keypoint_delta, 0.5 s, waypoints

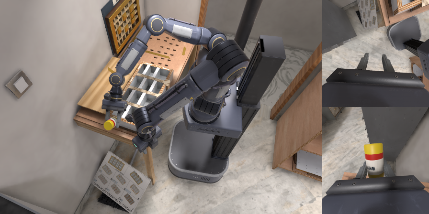R -254 922 527, -14 65 -75, -98 0 18, 43. L -62 827 362, 0 100 1, 72 -1 69, 40. Base. Camera 1879, -1 83 56, 100 2 0

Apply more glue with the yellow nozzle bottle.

R634495458522500507535500488 L500500500500500500500500500 B500500500
